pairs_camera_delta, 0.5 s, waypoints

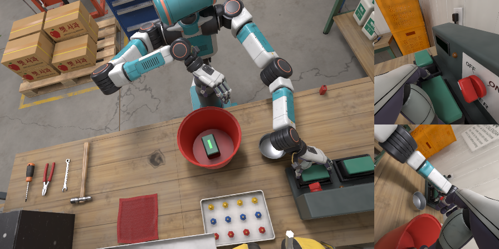R 113 -111 857, 18 73 66, 88 19 -45, 76, tips 15 2 122, 21 93 122, 4 93 123, -13 94 120, -28 93 103. L 478 185 844, 24 77 60, -97 19 14, 93, tips 16 7 123, 21 -104 118, 4 -103 123, -13 -108 118, -28 -99 100. Camera 1001, -22 -41 -89

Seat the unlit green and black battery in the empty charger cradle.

R: position x=+1 y=+0 z=+0 rotation rx=+0.0 ry=+0.0 rz=-0.1 grip=+1 thumb thumb_x=+0 thumb_y=+0 thumb_z=+0 index index_x=+0 index_y=+1 index_z=+0 middle middle_x=+0 middle_y=+1 middle_z=+0 ring ring_x=+0 ring_y=+0 ring_z=+0 little little_x=+0 little_y=+0 little_z=+0 | L: position x=+0 y=-1 z=+3 rotation rx=+0.0 ry=-0.2 rz=-0.6 thumb thumb_x=+0 thumb_y=+3 thumb_z=-1 index index_x=+0 index_y=-3 index_z=-2 middle middle_x=+0 middle_y=-3 middle_z=-1 ring ring_x=+0 ring_y=-3 ring_z=-2 little little_x=+0 little_y=-3 little_z=-2
